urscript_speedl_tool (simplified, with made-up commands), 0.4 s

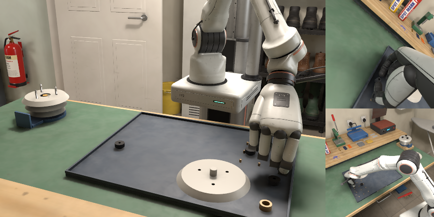R 276 423 693, 0 100 0, -30 0 -96, 8, tips 25 45 155, 25 88 157, 8 61 105, -14 58 93, -30 56 85. Base. Camera 1263, 0 36 93, 100 0 0

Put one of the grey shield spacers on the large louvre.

speedl(in_tool([0.000, -0.002, 0.004, 0.00, 0.00, 0.00]), a=5)
rq_move(255)
set_thumb([0.000, 0.013, 0.000])
set_index([0.003, -0.015, 0.001])
set_middle([0.000, 0.000, 0.000])
set_ring([0.000, 0.000, 0.000])
set_little([0.000, 0.000, 0.000])
set_base([0.000, 0.000, 0.000])
